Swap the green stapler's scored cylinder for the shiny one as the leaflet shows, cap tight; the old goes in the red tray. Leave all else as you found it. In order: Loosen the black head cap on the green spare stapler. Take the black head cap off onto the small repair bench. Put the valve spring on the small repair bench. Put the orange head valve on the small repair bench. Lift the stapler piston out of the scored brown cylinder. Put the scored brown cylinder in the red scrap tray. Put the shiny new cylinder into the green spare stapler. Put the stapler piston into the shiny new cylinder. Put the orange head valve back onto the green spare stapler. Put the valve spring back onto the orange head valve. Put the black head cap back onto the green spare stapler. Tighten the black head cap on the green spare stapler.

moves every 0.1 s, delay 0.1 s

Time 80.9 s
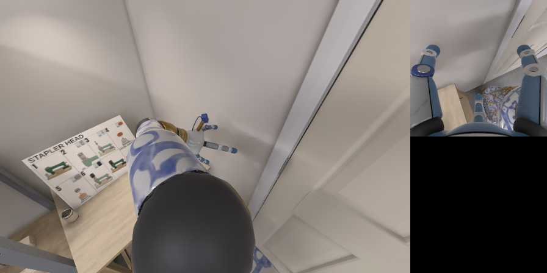C542 R510598344578554531509539409142t500418647i571541647m429541647e497536257 E458541

hold
E509500
E532500
E564501
E598501
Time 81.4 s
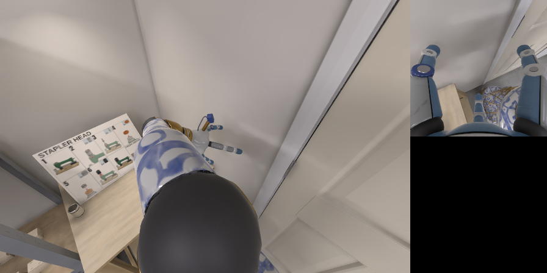C542 R523598342581554523499539408142t500418647i571541647m429541647e501536257 E464541

E624501
E640501
E642501
E630501
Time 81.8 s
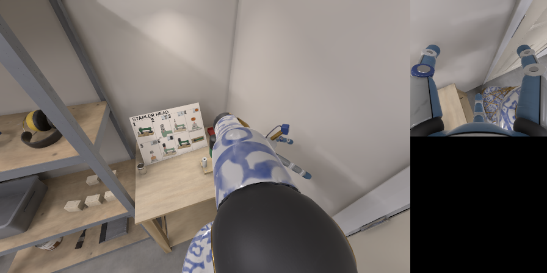C542 R574598319582554483457539419142t500418647i571541647m429541647e515536254 E491542

E606501
E571501
hold
hold
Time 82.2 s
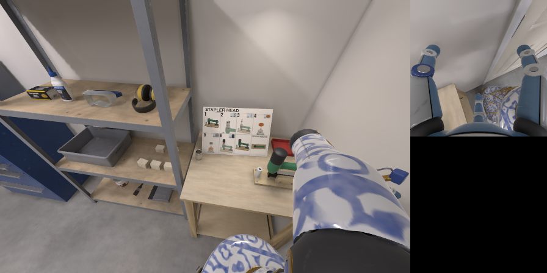C542 R606598279567554450427539444142t500418647i571541647m429541647e525536245 E516542

hold
hold
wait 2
R500500501501501500500
R500502504504504500500t500506500i495497500m505497500
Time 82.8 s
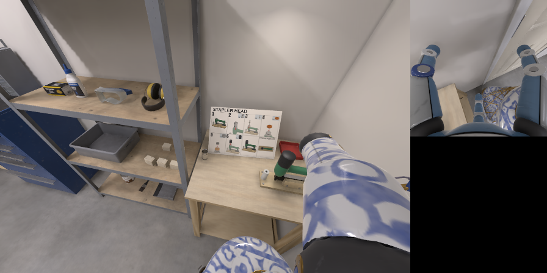C542 R608598276566554448425539447142t500418647i571541647m429541647e526536244 E518542

R499504509507508501500t500512500i490494500m510494500
R499506515511513501500i490494500m510494500
R498507520515518501500t500509499i491495499m509495499
R497508525519525501500t500506500i491495500m509495500
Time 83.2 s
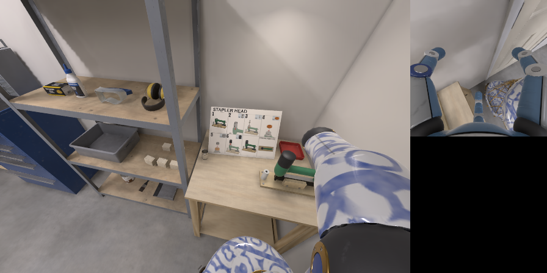C542 R607600279559560446419544460127t500429647i562536647m438536647e532534247 E518542

R496510528520530501500t500505500i490495500m510495500
R496510530519532500500t500506500i490494500m510494500
R495509530518534498500t500507500i490494500m510494500
R495508531516536497500t500508500i490494500m510494500
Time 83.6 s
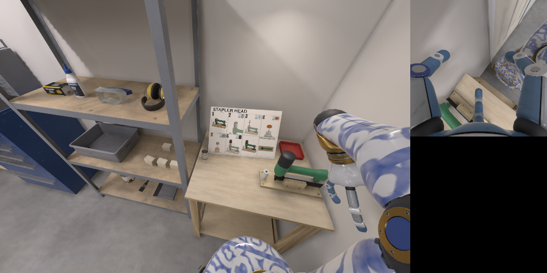C542 R604604291536576446413548508106t500436647i551530647m449530647e551534253 E518542

R496507531513538495500t500508500i491495500m509495500
R496507530511539493500t500508500i496498500m504498500
R495507529509538492500t500508500i496498500m504498500
R495506528508538491500t500509500
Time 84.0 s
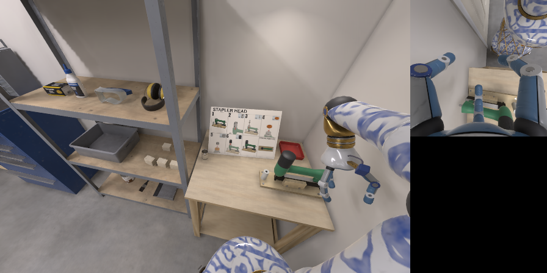C542 R601607305511585449442547566083t500447647i541524647m459524647e570540263 E518542

R496506528507538489500t500501500i495497499m505497499
R495506526505537488500t500510498i483490496m517490496e513510515
R495505525504536488500t500503500i500499500m500499500
R496505524504537486500i504502501m496502501
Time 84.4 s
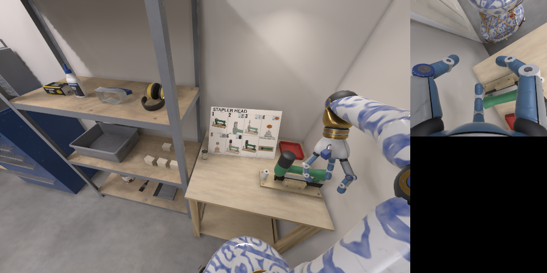C542 R598610317498589454493546589063t500455646i532518645m468518645e576544270 E518542

R496504524504538485500
R496504523504538485500
R496504522504537486500
R496503520503536486500
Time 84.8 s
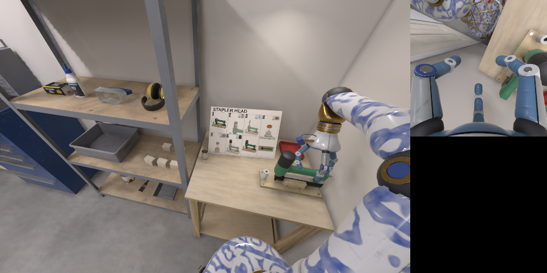C542 R597612328494592461551537578073t500455647i539522647m461522647e575546276 E518542

R496502519503535486500
R497502519504536486500
R497502518504538487500
R498502517504538488500e497500503
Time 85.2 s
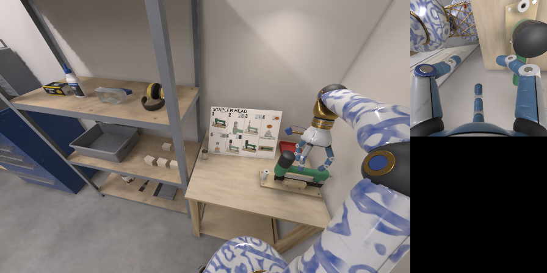C542 R595613336494595468589519541074t500455647i539522647m461522647e573547280 E518542

R498502516504537488500e497499502
R498502515505537489500e495499502
R498502514505537490500
R498501513504536491500
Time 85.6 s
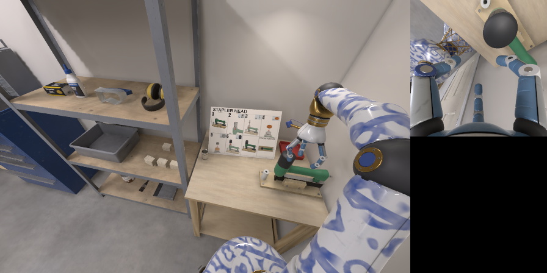C542 R594614343495597477599502487074t500455647i539522647m461522647e571547281 E518542

R499501512504536491500
R499502512505538492500
R499502512505539493500
R500503512505539494500
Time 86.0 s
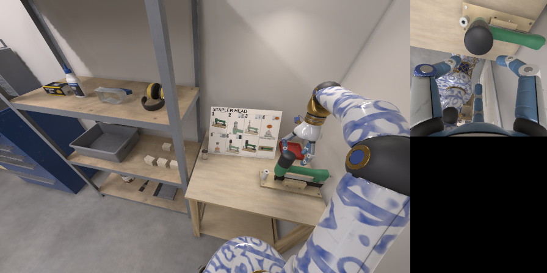C542 R594615349497599486577493437074t500455647i539522647m461522647e568546282 E518542

R500503512505539495500
R499502511505538496500
R499502511505537496500
R499502509505532496500
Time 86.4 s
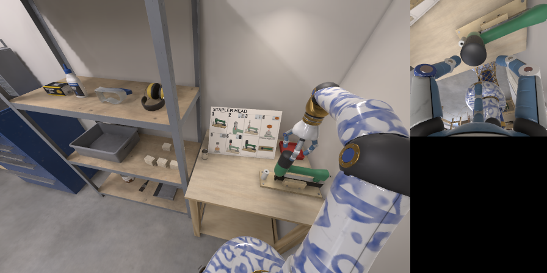C542 R593616354498600494530495405074t500455647i539522647m461522647e566546283 E518542

R500501507504525497500
R500501505503518499500e500499498
R499501504502512499500
R500500502
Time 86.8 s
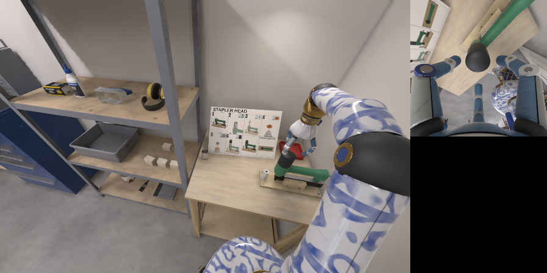C542 R593617357500600499496499400074t500455647i539522647m461522647e565545282 E518542

hold
R500500500500500500500
hold
R500501500t500501500i499500500m501500500
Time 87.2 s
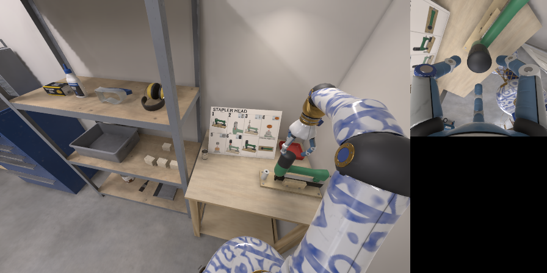C542 R593617358500600500493500400074t500455647i539522647m461522647e565545282 E518542

R501509499500502500500t500505499i494497499m506497499
R501519499500504500500t500501500i499500500m501500500
R501523500500505500500
R501522500500506500500t500499500i501500500m499500500
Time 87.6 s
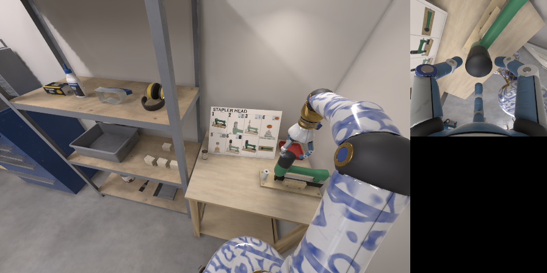C542 R594622357500600500489500401068t500458646i536521646m464521646e565546283 E518542

R500519499500505500500
R500515499501504500500t500501500
R500508500501503500500
hold
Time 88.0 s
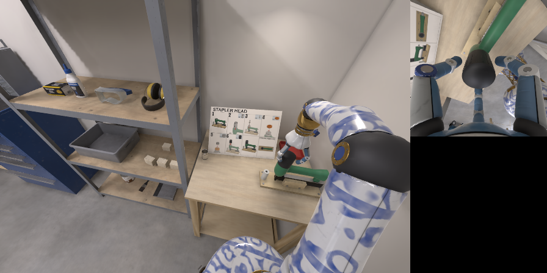C542 R594630357500600500482500402069t500457646i537521646m463521646e565546284 E518542

hold
Rt500503500i498499500m502499500
Rt500508500i493496500m507496500
Rt500512500i490494500m510494500
Rt500503499i496498499m504498499
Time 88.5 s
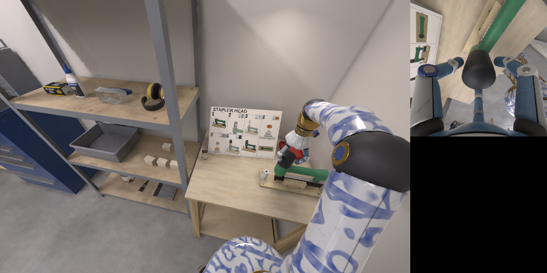C542 R594630357500600500481500402057t500464647i532518647m468518647e565546284 E518542

Rt500511496i485492495m515492495
Rt500522491i473485487m527484487
R500500500500499500500t500529488i465480481m535480481
R500499500500492500500i467481482
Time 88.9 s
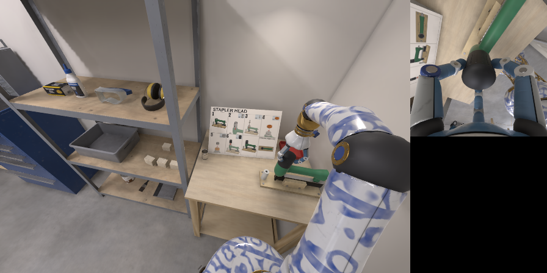C542 R594630357500600500482500402051t500467645i529517646m471517646e565546284 E518542

R500498500500483500500i467480482
R500498500500467500500
R499498500500452500500i471477482m537484481
R499498500500445500500m537485481e510501496
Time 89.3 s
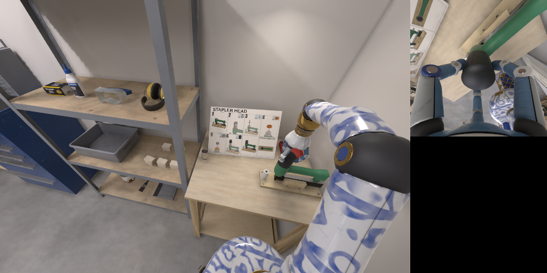C542 R594630357500600500526500404051t500467645i527519645m469515646e567547284 E518542

R500498500500444500500
R500498500500444500500
R500498500500444500500
R500498500500444500500
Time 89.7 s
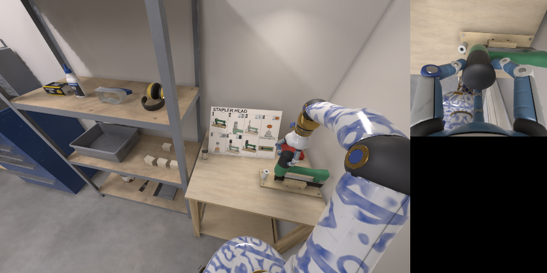C542 R594630357500600500589500454051t500467646i528517646m470516646e571547282 E518542

R501498500500444500500
R501499500500445500500e512502496
R501499500500445500500
R501498500500444500500
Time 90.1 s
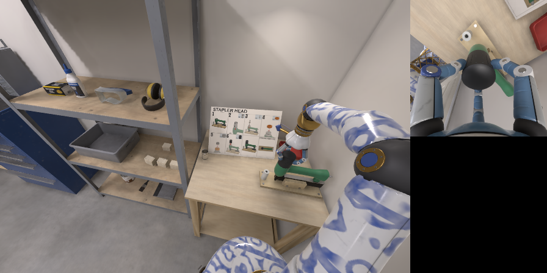C542 R594630357500600500594500534051t500467646i529517646m470516646e575548281 E518542

R501499500500445500500
R501499500500445500500e512505496
R501499500500445500500
R501499501500445500500
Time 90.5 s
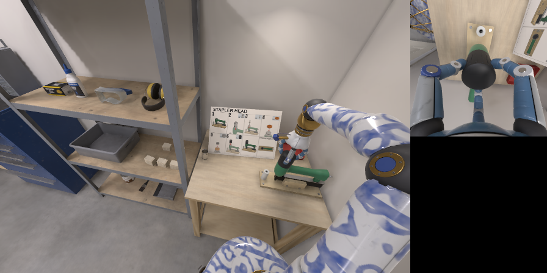C542 R594630357500600500540500592051t500467646i529516646m471517646e580549279 E518542

R500499501500444500500
R500499501500445500500e514505497
R500499501500445500500
R500499501500444500500i468479482m533482482
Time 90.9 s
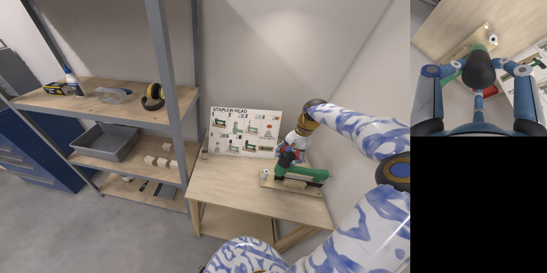C542 R594630357500600500460500592051t500466646i530516646m472517646e585552279 E518542

R500499500500444500500
R500499500500445500500e515509496
R500499500500445500500
R500499500500444500500
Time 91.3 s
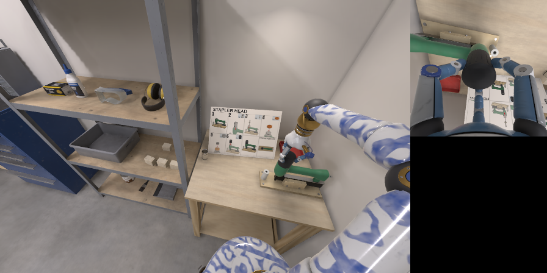C542 R594630357500600500406500533051t500467646i530516646m472517646e591555277 E518542

R500499500500445500500
R500499500500445500500e516512498
R500499500501445500500i467479481m532481482
R500499500501445500500
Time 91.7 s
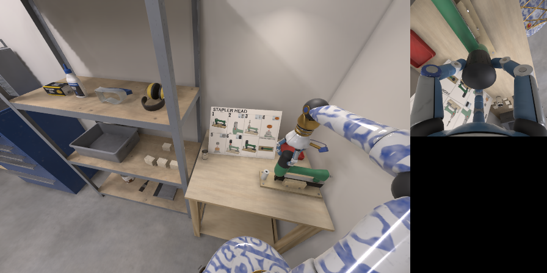C542 R594630357500600500411500454051t500467645i530516646m472517646e597560277 E518542

R500499500500445500500
R501499500500444500500e514515501
R501499500500447500500
R501499500500460500500
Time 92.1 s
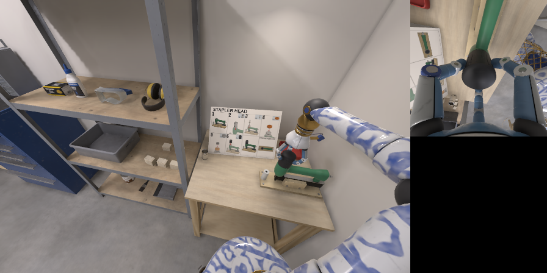C542 R594630357500600500472500404051t500467645i530517646m471517646e603566277 E518542

R501498500500475500500
R501498500501488500500
hold
R501498500500500500500
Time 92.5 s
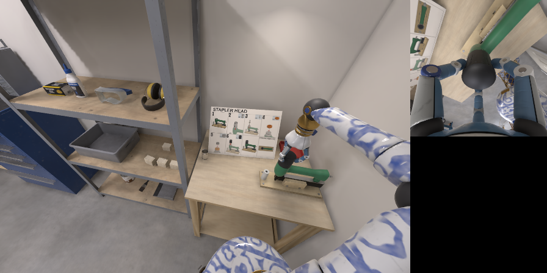C542 R594630357500600500496500400051t500467646i529517646m471517646e604567277 E518542

hold
Rm532480481
Rt500521493i475483488m526484488
Rt500507498i491494497m509494497
Rt500499500i501500500m500501500
Rt500499500i501501500m499501500
Rt500499500i502501500
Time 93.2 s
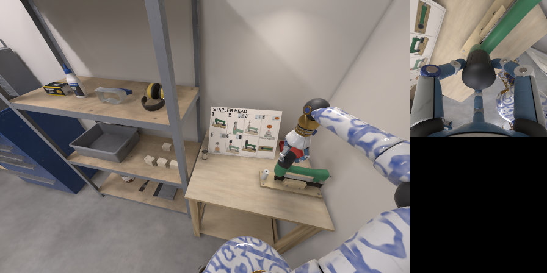C542 R594630357500600500496500400055t500465646i531518646m469518646e604567277 E518542

Rt500498500i502501500m499501500
R500500500t500495500i505502500m496502500
Rt500494500m495503499
Rm496502500
Ri502501500m498501500
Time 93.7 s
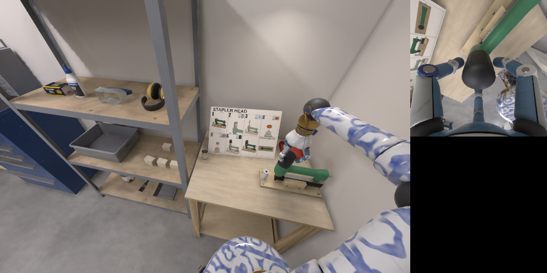C542 R594629357500600500495500400065t500459646i535520646m465520646e604567277 E518542

R500500500500501500500
R500500500500508500500
R499499500500517500500
R499499500500533500500e495494499
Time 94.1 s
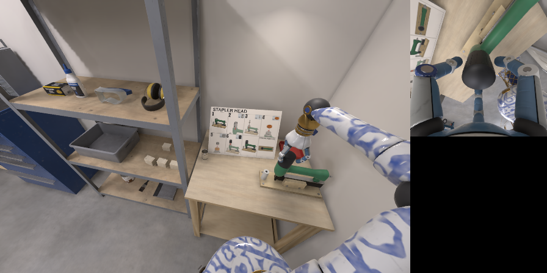C542 R594630357500600500487500401068t500458646i536520646m463521646e603566277 E518542

R500500500500547500500
R500500500500554500500
R500499500500555500500
R500499499500555500500
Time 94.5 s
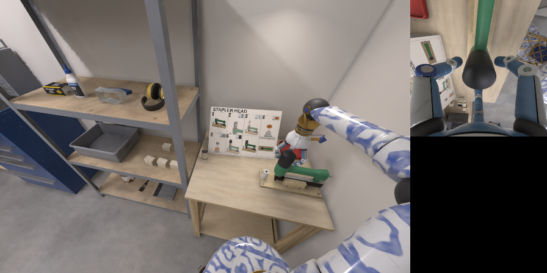C542 R594630357500600500427500432068t500458646i536520646m463521646e598561277 E518542

R500500500500555500500e488489500
R500500500500555500500
R500500500500555501500
R500499500500555500500
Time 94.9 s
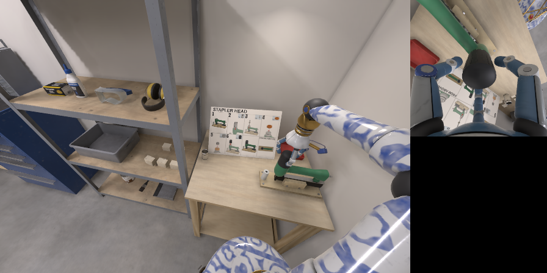C542 R594630357500600500400500506068t500458646i536520646m463521646e592556277 E518542

R500499500500555500500
R500500500500555500500e487493502
R500500500500555500500
R500500500500555500500
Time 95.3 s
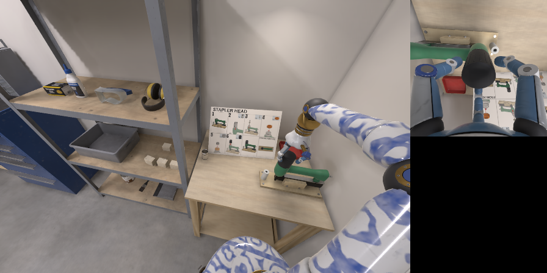C542 R594630357500600500436500577068t500458646i536520646m463521646e586553278 E518542

R500499500500556500500
R500499499500555500500
R500500500500555500500e491496502
R500500500501556500500
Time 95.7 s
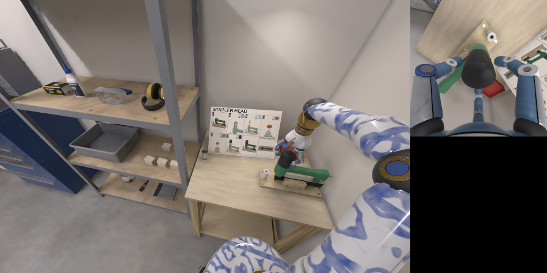C542 R594629357500600500513500599068t500458646i536520646m463521646e580550279 E518542

R500500500500555500500
R500500499500555500500
R500500500500555500500
R500500500500555500500
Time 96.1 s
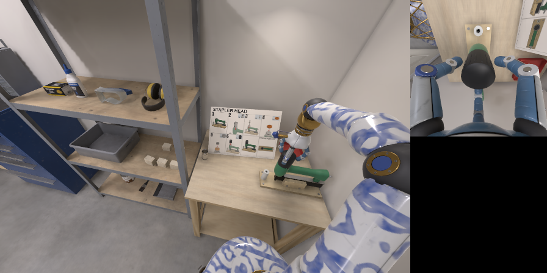C542 R594630357500600500582500558068t500458646i536520646m463521646e576548281 E518542

R500499500500555500500e492498502
R500499500500555500500
R500500500500555499500
R500500500500555499500
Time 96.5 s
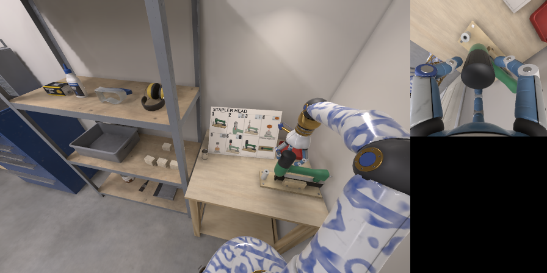C542 R594629357500600500598500480068t500458646i536520646m463521646e572547282 E518542

R500500500500555500500
R500500499501555500500
R499500500500556499500e493498501
R499499500500555500500
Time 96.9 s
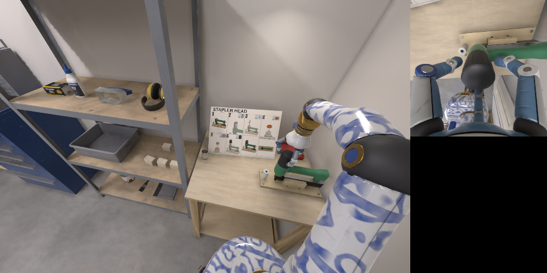C542 R594630357500600500552500415068t500458646i536520646m463521646e568547283 E518542

R501500500500552500500
R500500500500540500500
R500500500500526499500
R500500500500512499500
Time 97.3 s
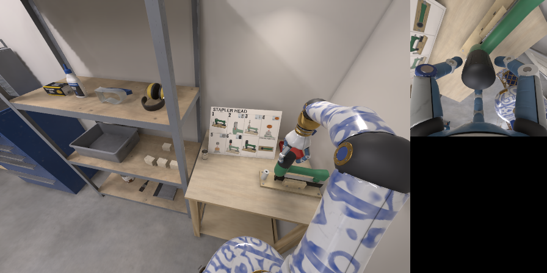C542 R594630357500600500488500401068t500458646i536520646m463521646e565547284 E518542

R500499500500504500500
hold
Rt500502500i498499500m502499500
Rt500508500i493497500m507496500
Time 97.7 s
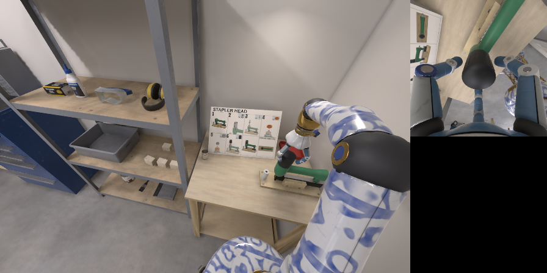C542 R594629357500600500481500402068t500458646i536520646m463521646e565547284 E518542

Rt500511500i490495500m510494500
Rt500502500i497498500m504498500
Rt500510498i486492496m515492496
Rt500520492i474485488m527484487
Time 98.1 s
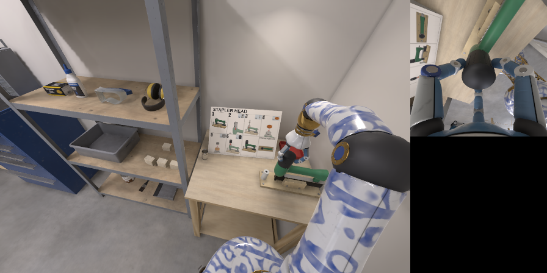C542 R594629357500600500481500402056t500464646i531517646m468518647e565547284 E518542

R500500500500498500500t500528488i466481481m535480480
R500500500500492500500
R500499500500483500500
R500498500500467500500t500525489i468481482
